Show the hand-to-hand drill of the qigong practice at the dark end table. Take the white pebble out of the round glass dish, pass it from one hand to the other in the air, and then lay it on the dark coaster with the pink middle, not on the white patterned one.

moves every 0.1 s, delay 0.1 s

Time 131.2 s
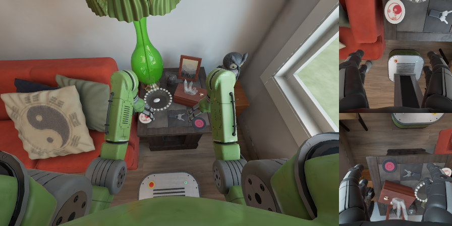C559 R544646332500600500400500495126t518426647i518574647m482574647r482426647e548611260 L461649333500600500600500505126t518574647i518426647m482426647r482574647e452611261

R500499499 L500499499
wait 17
R501500500 L499501500t500499500i500501500m500501500r500499500
R506501503501498496500t500506500i500494500m500494500r500506500 L494505502502499504500t500494500i500506500m500506500r500494500
R512502506502495492500t500512500i500489500m500489500r500511500 L488509505504499509500t500488500i500512500m500512500r500488500
R520502511503492487500t500511500i500489500m500489500r500511500 L481514510506498515500t500489500i500511500m500511500r500488500
R526501516505489483500t500509499i500490499m500490499r500510499 L475516514509497520500t500491500i500511500m500511500r500489500
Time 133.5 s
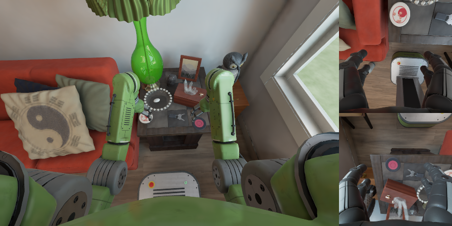C559 R548647334507600502401507490114t518435647i518565647m482565647r482435647e548612261 L457652335492600503599508506113t518565647i518435647m482435647r482565647e453613261

R531499522506486478500t500506500i500489500m500489500r500511500 L471516519513497524500t500494500i500511500m500511500r500489500
R532495527506485476500t500505500i500489500m500489500r500511500 L470513522516498526500t500495500i500511500m500511500r500489500
R532491530506484474500t500505500i500488500m500488500r500512500 L471507526518500527500t500495500i500511500m500511500r500489500
R529487531506483474500t500507500i500489498m500489498r500511498 L475502528520502526500t500493500i500511497m500511497r500489497
R524484532506482474500t500508500i500489493m500489493r500511493 L480497530523504524500t500492500i500511493m500511493r500489493
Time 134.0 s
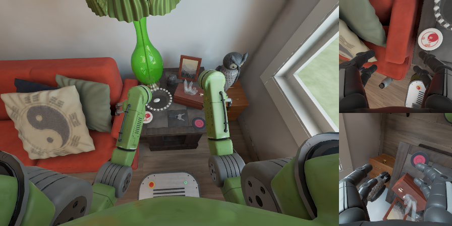C559 R565645348543589517417546468087t518445647i518548647m482548647r482452647e547616265 L441658347451583525587546517087t518555647i518451647m482451647r482548647e454623259

R520482534506481474500t500508500i500488487m500488487r500512487 L485493530524506523500t500492500i500512487m500512487r500488487
R515481535506480475500t500509497i500490486m500490486r500510486 L491489531525508521500t500491497i500509489m500509489r500492489
R511481535506480476500t500509493i500496493m500496493r500504493 L497488531525511519500t500491493i500504493m500504493
R505481534506479476500t500509490i500498496m500498496r500502496 L503487530524515517500t500491490i500502495m500502495r500498495
R500482534506478476500t500507491 L508489529523518516500t500492490
